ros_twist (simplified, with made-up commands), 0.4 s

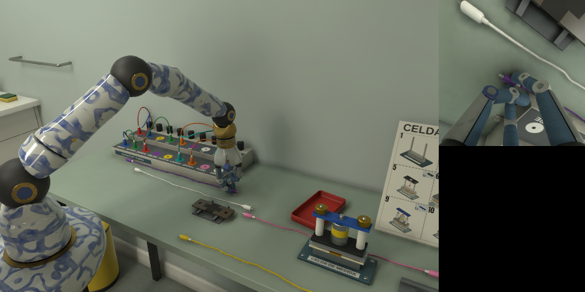R 588 -206 18, 0 -7 -100, -2 100 -7, 13, tips 0 22 119, 11 1 148, -11 1 148. Base. Camera -261 -752 626, 75 52 -41, 55 -83 -5

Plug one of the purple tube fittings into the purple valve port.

twist: {linear: {x: 0.009, y: -0.123, z: 0.011}, angular: {x: 0.00, y: 0.00, z: 0.03}}
gripper: {position: 0.000}
thumb: {thumb_x: 0.000, thumb_y: 0.000, thumb_z: 0.000}
index: {index_x: 0.000, index_y: 0.000, index_z: 0.000}
middle: {middle_x: 0.000, middle_y: 0.000, middle_z: 0.000}
cmd_vel: {linear: {x: 0.000, y: 0.000}, angular: {z: 0.000}}
